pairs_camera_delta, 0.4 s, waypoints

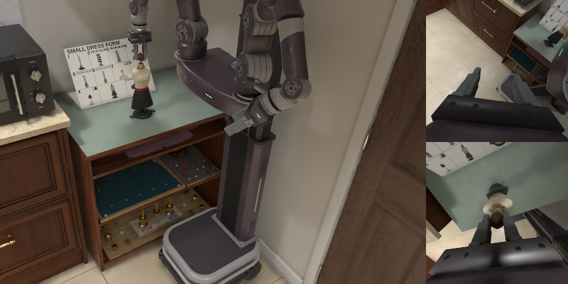R -331 -391 1844, -7 82 57, 90 -20 40, 29. L 62 -54 1208, -73 40 56, 32 -52 79, 69. Base. Camera 1884, 7 -81 -58

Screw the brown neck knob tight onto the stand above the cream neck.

R: position x=+0 y=+3 z=+7 rotation rx=+0.1 ry=+0.0 rz=+0.0 grip=-29 | L: position x=+0 y=+0 z=+0 rotation rx=+0.0 ry=+0.0 rz=+0.1 | base forward=+0 left=+0 turn_left=+0.0
